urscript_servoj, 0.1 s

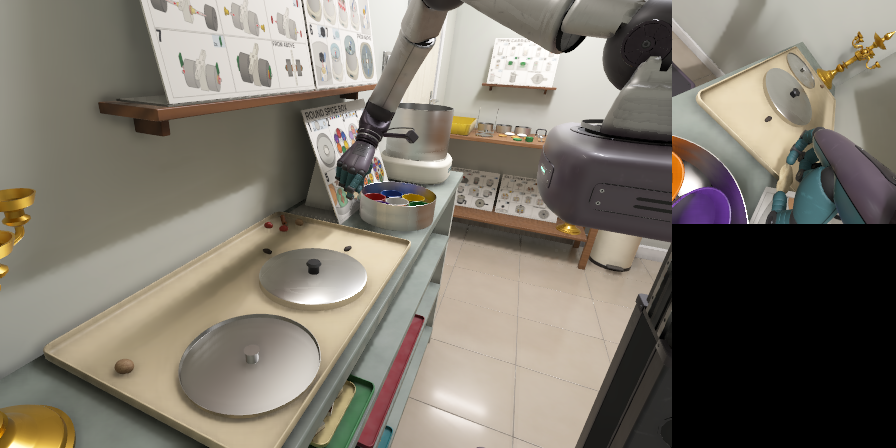R joints 27 72 -16 66 -128 -74 18, 535 -222 81, 17 2 -98, -8 100 0, 22, tips 16 21 106, 17 72 107, 6 44 67, -10 41 60, -21 41 54. Torso joints 864. Base. Camera 199 620 400, 38 -84 -40, -90 -43 4
servoj([0.4745, 1.2636, -0.2844, 1.1456, -2.2343, -1.2935, 0.3076])
rq_move(197)
set_thumb([0.016, 0.021, 0.106])
set_index([0.017, 0.072, 0.107])
set_middle([0.006, 0.044, 0.067])
set_ring([-0.010, 0.041, 0.060])
set_little([-0.021, 0.041, 0.054])
set_torso([0.864])
set_base([0.000, 0.000, 0.0000])

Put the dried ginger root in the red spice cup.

servoj([0.5860, 1.3452, -0.3257, 0.9574, -2.2447, -1.4054, 0.3366])
rq_move(205)
set_thumb([0.016, 0.023, 0.106])
set_index([0.017, 0.070, 0.106])
set_ring([-0.010, 0.041, 0.059])
set_base([0.000, 0.000, 0.0001])
